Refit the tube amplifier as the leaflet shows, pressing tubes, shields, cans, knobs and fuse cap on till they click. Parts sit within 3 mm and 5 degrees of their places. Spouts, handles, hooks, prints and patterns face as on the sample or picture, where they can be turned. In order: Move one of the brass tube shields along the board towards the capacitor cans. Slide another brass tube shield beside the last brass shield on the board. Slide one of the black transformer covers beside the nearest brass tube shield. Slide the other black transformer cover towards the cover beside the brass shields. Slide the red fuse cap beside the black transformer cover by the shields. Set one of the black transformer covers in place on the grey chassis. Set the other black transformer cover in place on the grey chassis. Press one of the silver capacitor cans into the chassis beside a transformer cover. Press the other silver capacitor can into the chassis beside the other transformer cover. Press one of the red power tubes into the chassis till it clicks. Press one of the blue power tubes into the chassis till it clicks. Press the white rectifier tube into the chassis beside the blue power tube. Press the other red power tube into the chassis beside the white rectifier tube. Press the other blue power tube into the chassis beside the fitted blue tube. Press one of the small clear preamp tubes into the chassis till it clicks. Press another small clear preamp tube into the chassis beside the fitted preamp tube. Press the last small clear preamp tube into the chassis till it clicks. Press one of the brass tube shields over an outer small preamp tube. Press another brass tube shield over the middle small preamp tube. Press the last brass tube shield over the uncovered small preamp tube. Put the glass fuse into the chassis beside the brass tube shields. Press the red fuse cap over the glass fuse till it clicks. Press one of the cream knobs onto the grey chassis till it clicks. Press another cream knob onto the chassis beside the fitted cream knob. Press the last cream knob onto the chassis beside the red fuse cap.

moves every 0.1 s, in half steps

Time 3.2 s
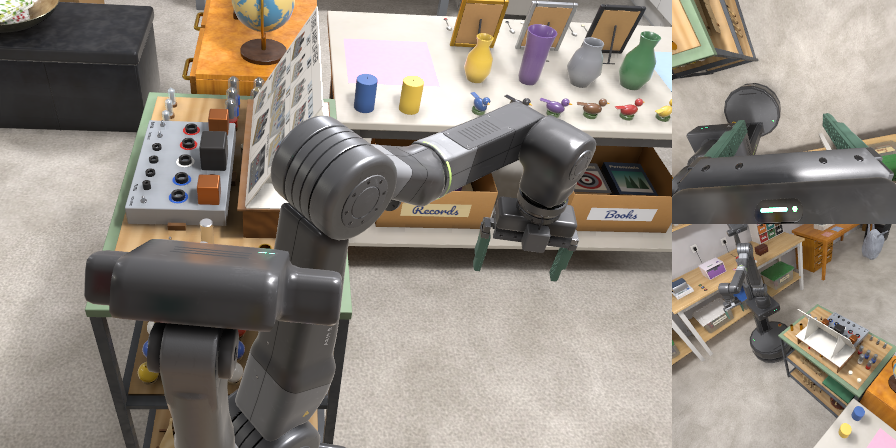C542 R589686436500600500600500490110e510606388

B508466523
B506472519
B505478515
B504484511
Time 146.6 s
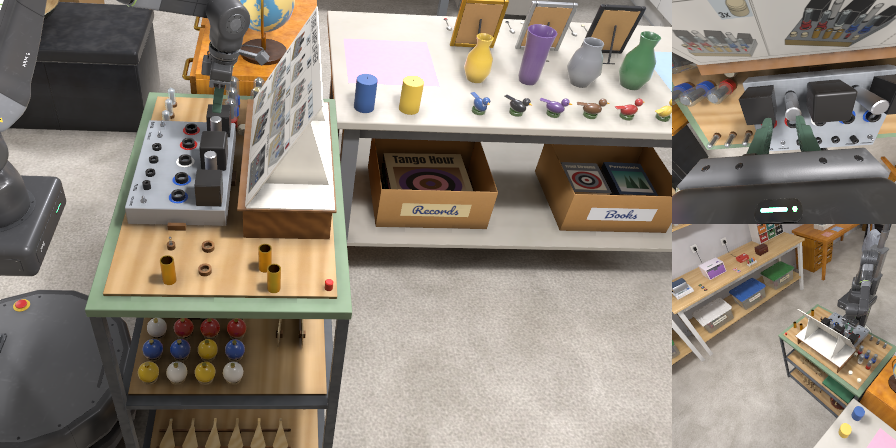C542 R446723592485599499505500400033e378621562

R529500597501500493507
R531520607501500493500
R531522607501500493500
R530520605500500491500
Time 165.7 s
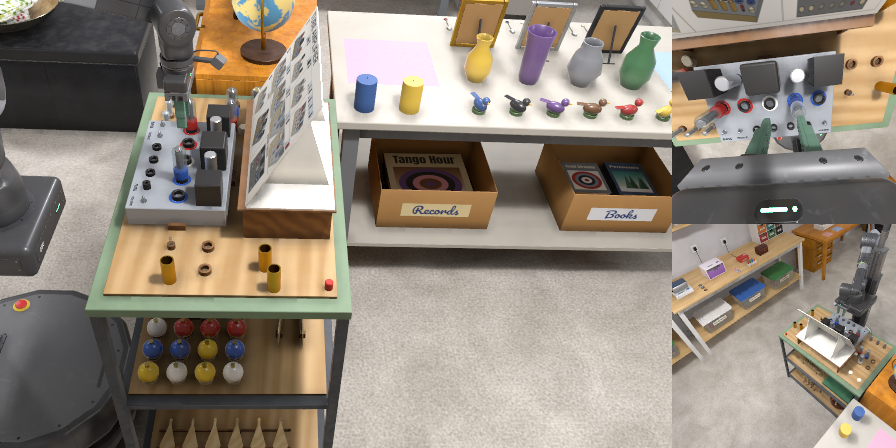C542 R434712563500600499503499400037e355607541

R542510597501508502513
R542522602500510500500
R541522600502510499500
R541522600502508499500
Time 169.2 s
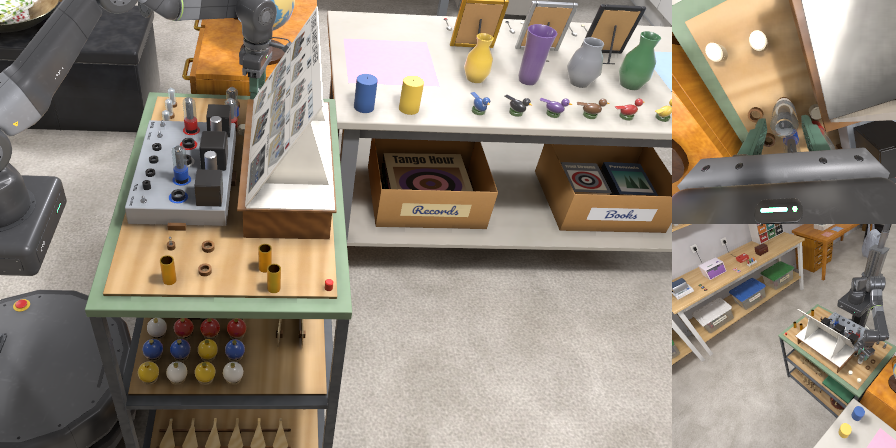C542 R466742639500600500479500402050e393650591

R498518496
hold
hold
R497498499500500500476
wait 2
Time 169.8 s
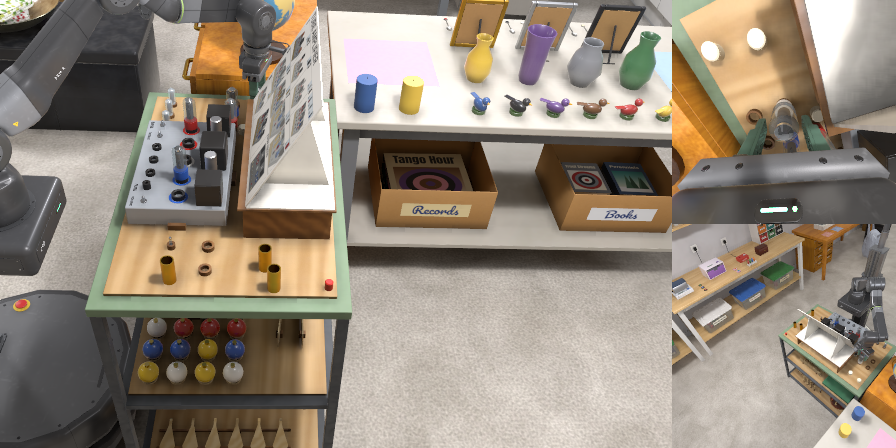C542 R465744639500600500479500402050e393650591

hold
hold
hold
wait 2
R499478498
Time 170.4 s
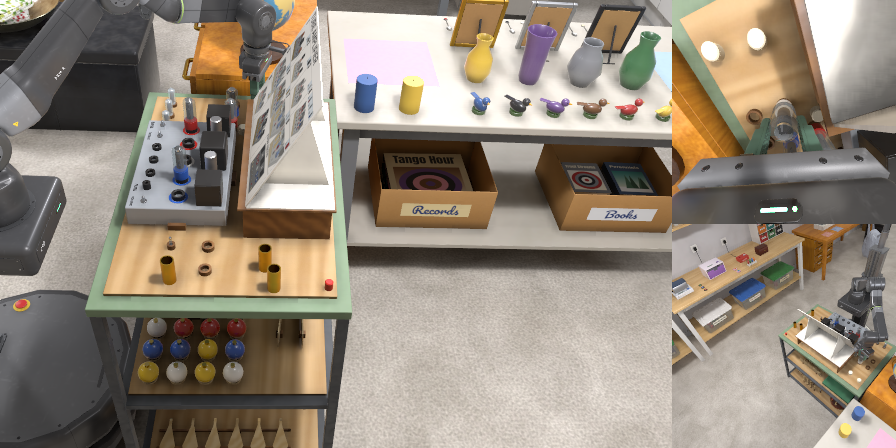C542 R465744638500600500479500402037e393650591

R499454498
R499424498
R496406495
R491398486500498500500
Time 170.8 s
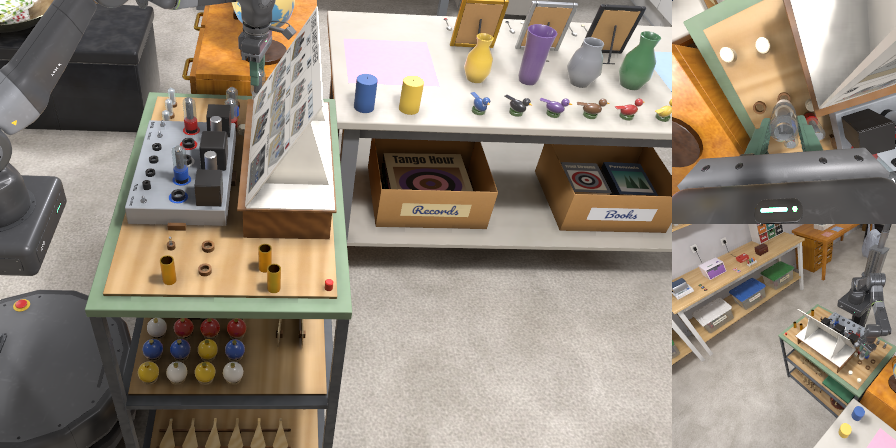C542 R465728638500600500479500402037e391646589

R484402472
R471422448500494500500
R457444423500492500500
R450464409500490500500
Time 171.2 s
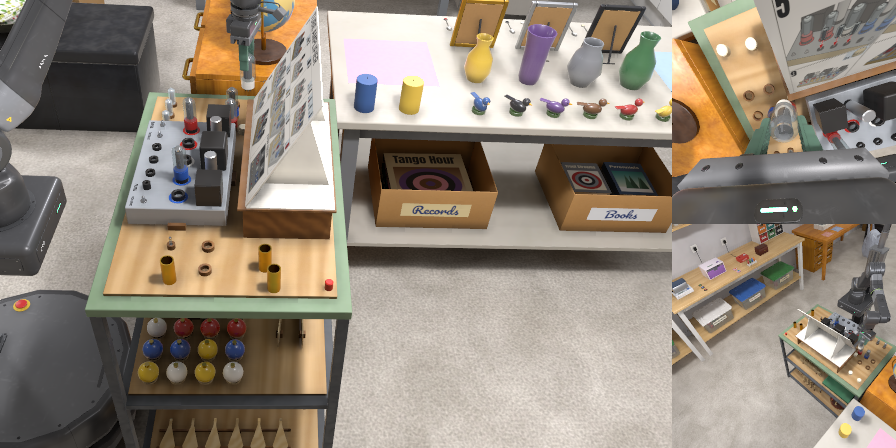C542 R459713626501600501484501401037e384633579

R448474405500490500500
R448478405498490501500
R446476406498490501500
R447476403498490501500
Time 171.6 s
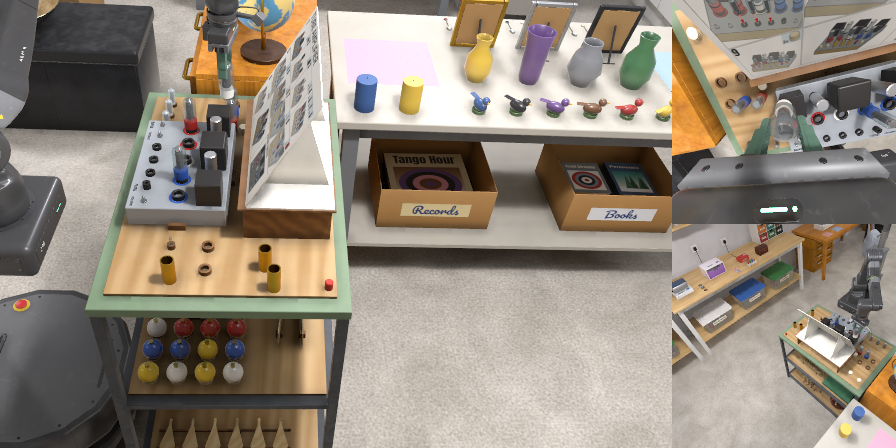C542 R448709606500600500491500400037e373620565

R447476403500490500500
R448478405500490500500
R448478405500490500500
R448478405498490501500
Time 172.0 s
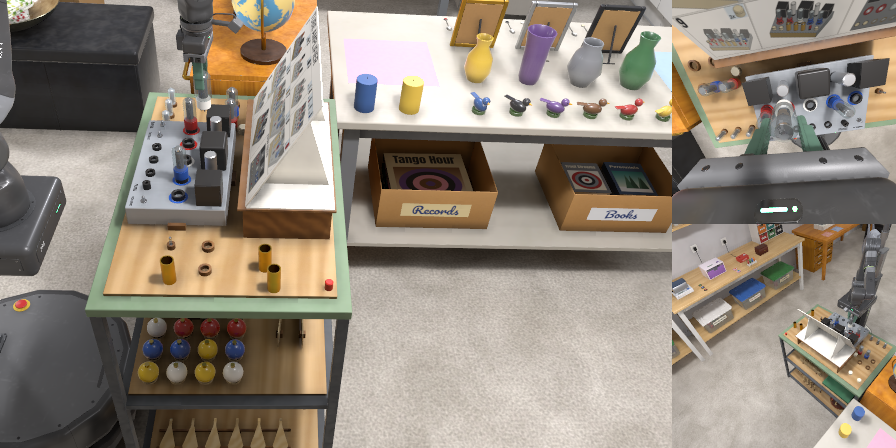C542 R437704586501600501499501400037e360611551

R447486408498490501500
R455518420498490501500
R465552437500492500500
R481580465
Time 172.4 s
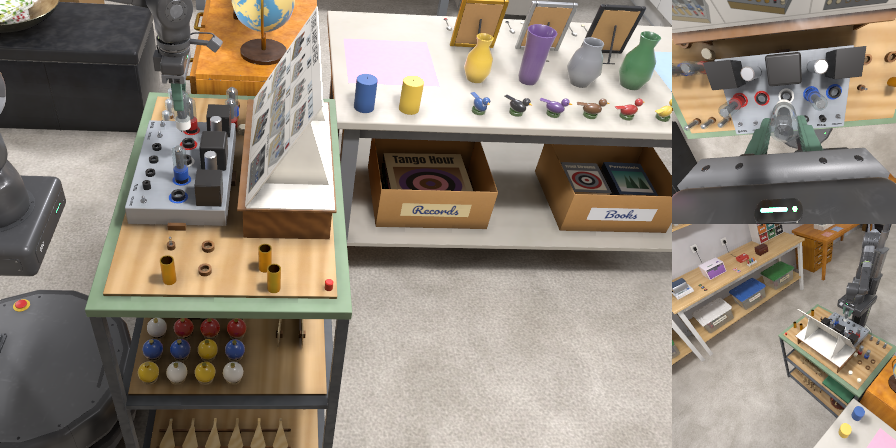C542 R429710570501600500505500400037e352607543

R493588486
R499574498
R500550500
R498524501500500500500
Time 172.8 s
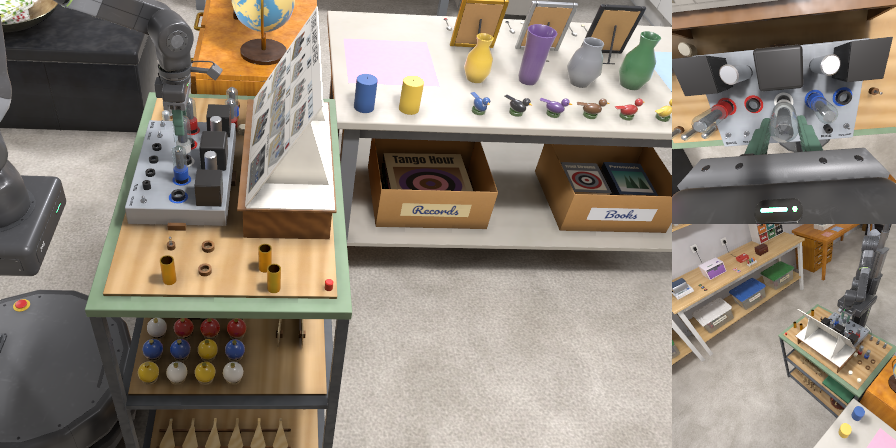C542 R428724570500600500505500400037e358609546

hold
hold
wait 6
R500500500
hold
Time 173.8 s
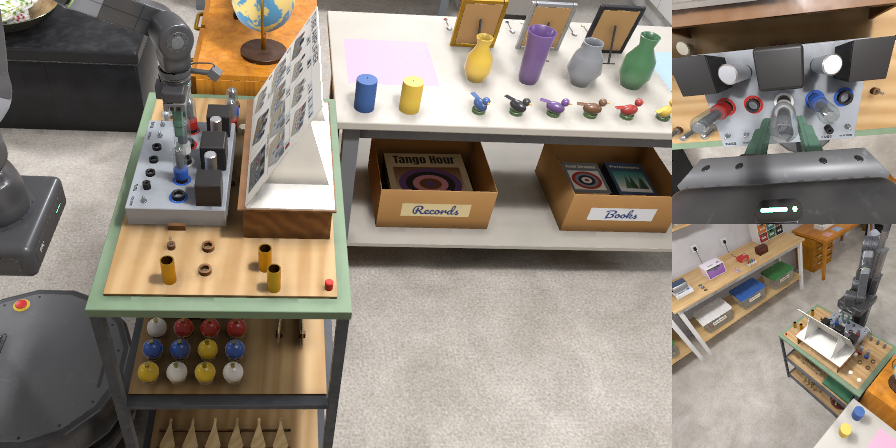C542 R428725570500600500505500400037e359609547

hold
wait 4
R497508499
R498516496
R499520498
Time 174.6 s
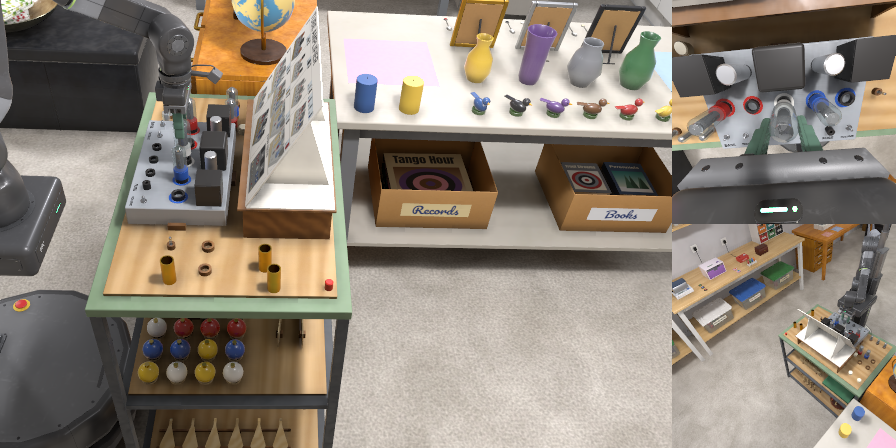C542 R428727570500600500505500400037e360610547

R499518498
R497518499
R499520498
R499520498
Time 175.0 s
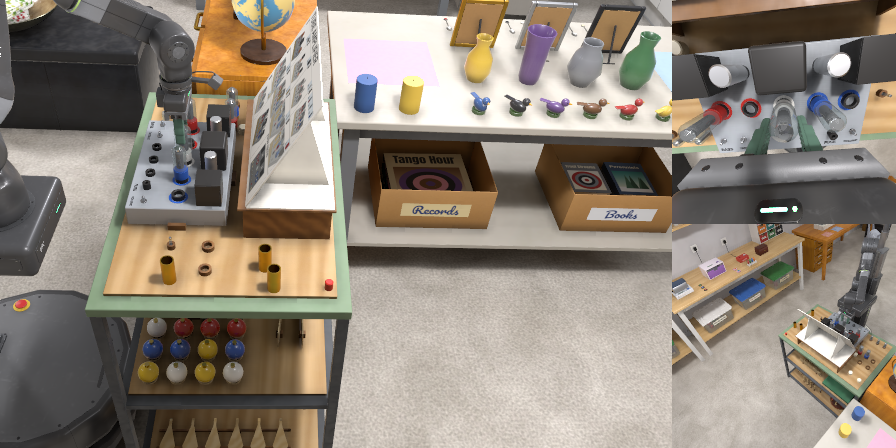C542 R428730570500600500505500400037e362611549

R497526499
R497528499
hold
hold
R497514499
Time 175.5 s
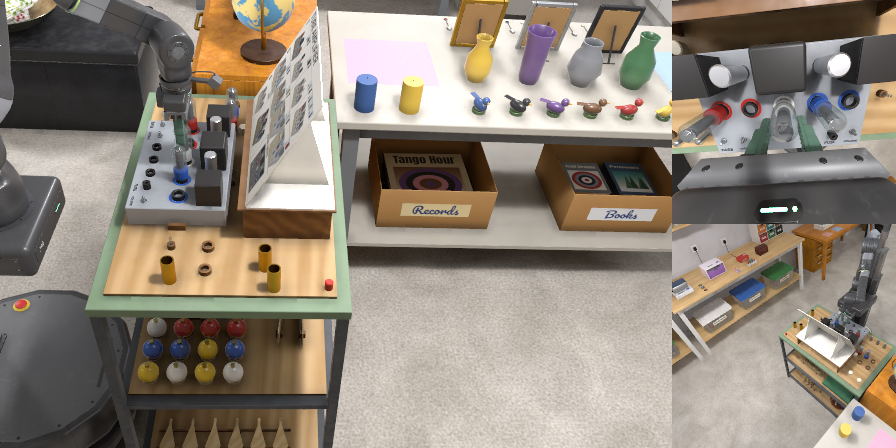C542 R429730570500600500505500400037e362611549

R497504499500500500510
R497500499
hold
hold
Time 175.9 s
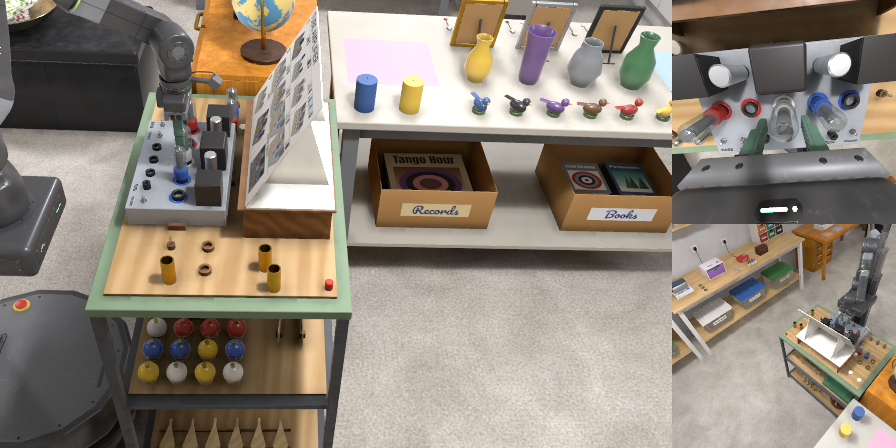C542 R428730570500600500505500400047e362611549

hold
hold
R499482498
R499460498
R500434500
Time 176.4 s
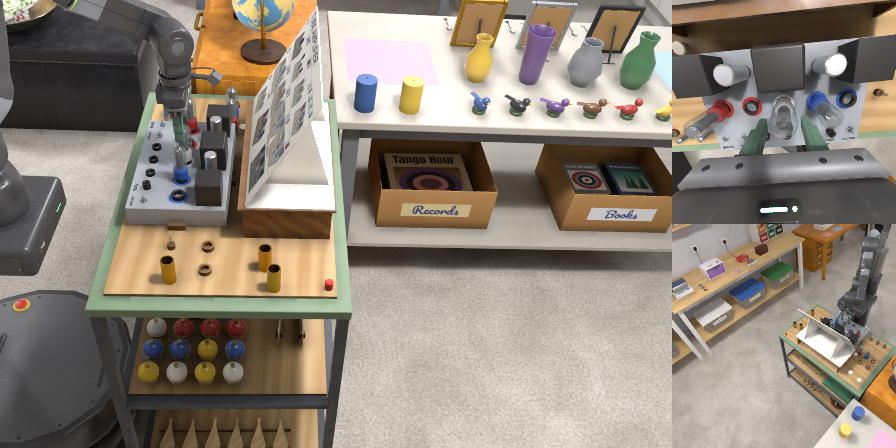C542 R428726570500600500505500400047e359610547

R502420508
R511430532
R522454560501500502493
R530492581
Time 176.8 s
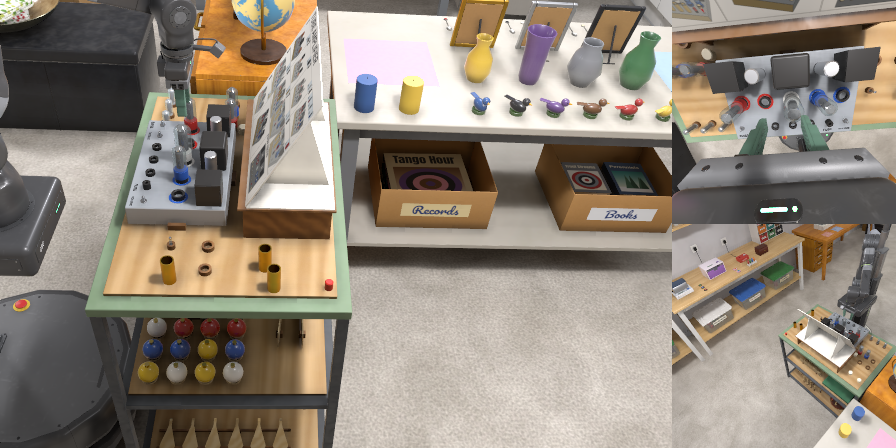C542 R431713577500600500505500400047e356608546

R531520589500500500500
R532532591
R532532591
R531532589
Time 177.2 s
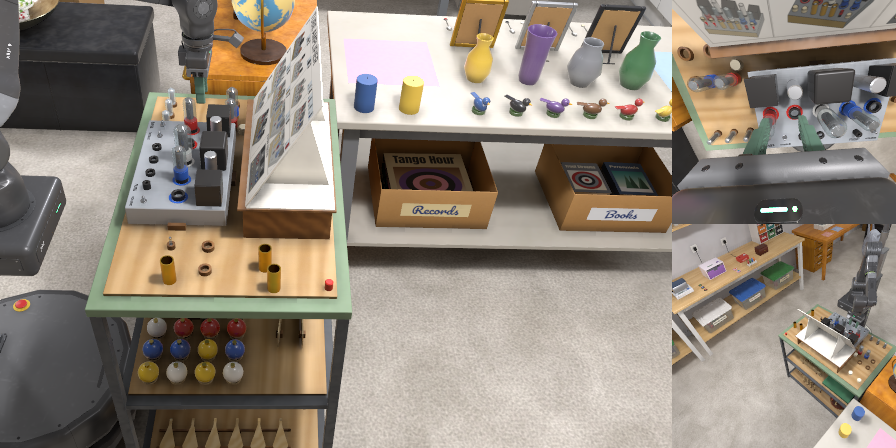C542 R438718596500600500505500400040e366614559

R531534589
R531534589
R531534587
R528534582
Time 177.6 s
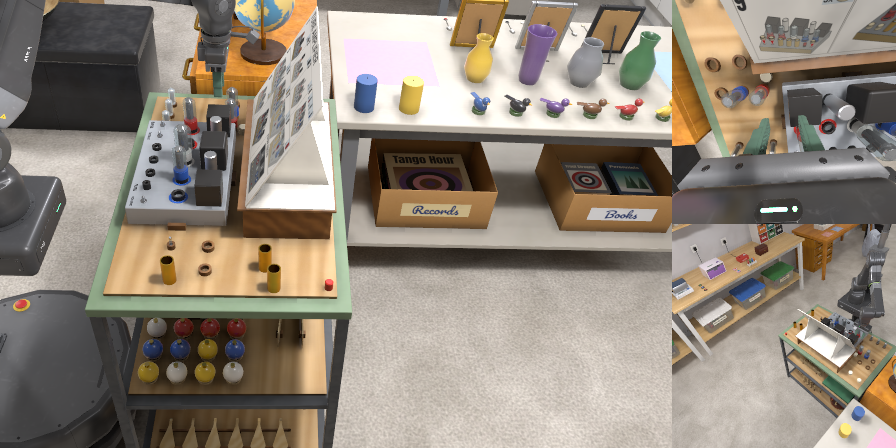C542 R444724613500600500505500400040e375624572

R525536570
R517536545
R507534519
R499520503
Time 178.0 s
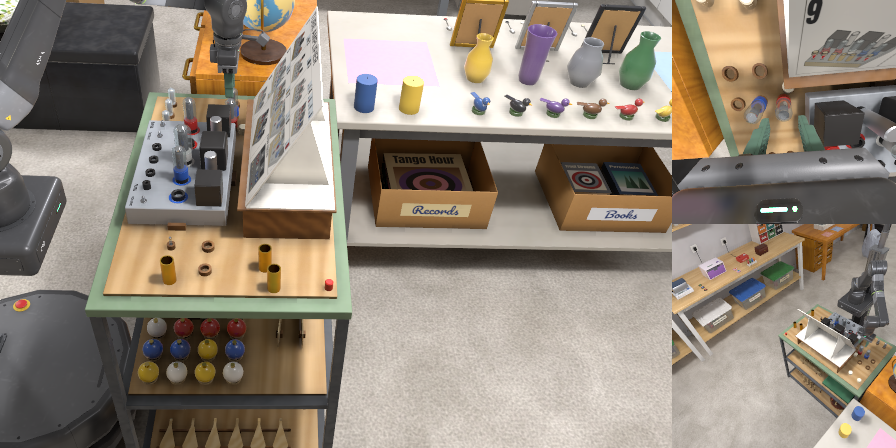C542 R449733626500600500505500400040e381631580

hold
hold
hold
hold
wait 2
